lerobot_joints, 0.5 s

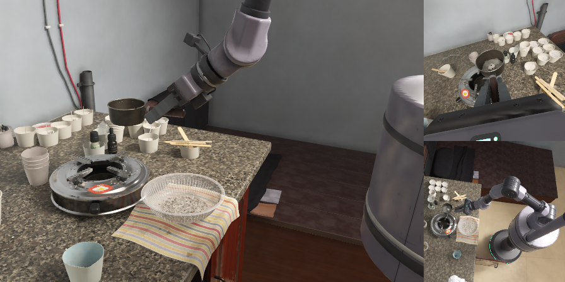R joints -33 57 108 151 40 -1, 521 370 174, 51 55 -66, 71 -71 -3, 18. Torso joints 286. Camera -294 608 470, 83 -39 -39, -41 -91 4
{"j1.pos": -32.5, "j2.pos": 57.1, "j3.pos": 108.2, "j4.pos": 150.6, "j5.pos": 39.9, "j6.pos": -1.3, "grip.pos": 16, "t1.pos": 285.8}

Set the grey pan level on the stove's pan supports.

{"j1.pos": -40.3, "j2.pos": 60.1, "j3.pos": 103.5, "j4.pos": 152.4, "j5.pos": 38.3, "j6.pos": -0.6, "grip.pos": 0, "t1.pos": 285.8}
